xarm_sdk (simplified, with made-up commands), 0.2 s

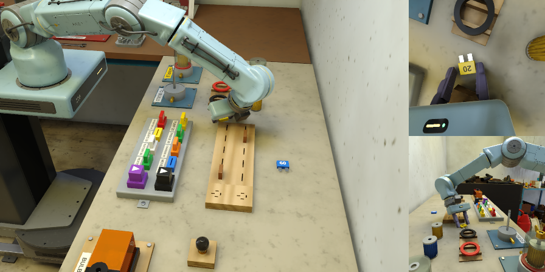R 654 -88 15, -31 47 -82, 84 55 0, 39. Camera 710 -975 620, -11 79 -61, 99 14 0
arm.set_servo_cartesian([654.1, -87.9, 14.7, -179.8, -34.6, 123.1])
arm.set_gripper_position(456)

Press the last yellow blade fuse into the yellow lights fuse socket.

arm.set_servo_cartesian([653.8, -86.9, 13.0, -179.8, -34.6, 123.6])
arm.set_gripper_position(0)
